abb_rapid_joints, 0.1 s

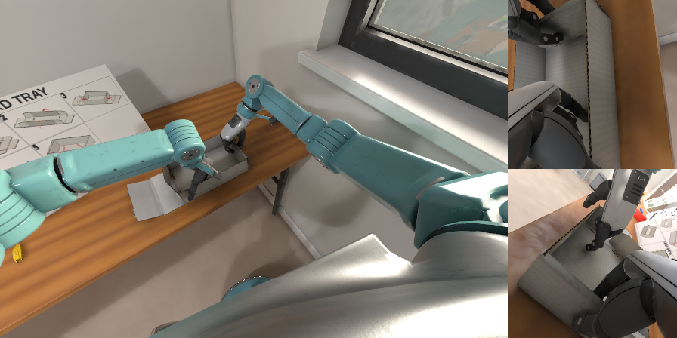R joints 64 12 -36 48 74 -88 -83, 574 -117 34, 1 4 -100, -17 98 4, 2, tips 17 32 126, 17 53 122, 7 46 60. L joints 84 12 -95 89 58 -81 42, 472 31 34, -22 42 -88, -76 49 42, 56, tips 15 2 125, 13 -94 123, 6 -43 75. Torso joints 264. Base. Camera 147 -26 528, 54 -21 -82, -37 -93 0
T_ROB_R: MoveAbsJ [64.2,12.3,-35.7,47.7,74.4,-87.9,-83.5], vmax, fine, tool0;
T_ROB_R: g_MoveTo 2.4;
T_ROB_R: Set_thumb [17.1,31.8,125.7];
T_ROB_R: Set_index [16.9,52.7,122.0];
T_ROB_R: Set_middle [6.9,45.7,59.6];
T_ROB_L: MoveAbsJ [84.1,11.8,-95.3,88.8,58.4,-81.2,41.7], vmax, fine, tool0;
T_ROB_L: g_MoveTo 56.1;
T_ROB_L: Set_thumb [15.0,2.3,124.8];
T_ROB_L: Set_index [12.7,-94.3,122.6];
T_ROB_L: Set_middle [6.2,-43.2,74.5];
Set_torso [263.6];
Set_base [0.0,0.0,0.0];

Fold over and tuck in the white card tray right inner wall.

T_ROB_R: MoveAbsJ [64.8,10.7,-36.0,41.4,74.1,-86.8,-86.6], vmax, fine, tool0;
T_ROB_R: g_MoveTo 0.0;
T_ROB_R: Set_thumb [16.9,50.6,119.8];
T_ROB_R: Set_index [16.8,52.4,121.5];
T_ROB_R: Set_middle [6.7,44.9,62.3];
T_ROB_L: MoveAbsJ [83.6,11.1,-95.5,86.4,60.0,-81.1,39.8], vmax, fine, tool0;
T_ROB_L: g_MoveTo 60.1;
T_ROB_L: Set_thumb [15.1,2.6,124.8];
T_ROB_L: Set_index [17.6,-101.6,122.2];
T_ROB_L: Set_middle [6.2,-43.2,74.8];
Set_torso [261.8];
Set_base [0.1,0.0,0.0];
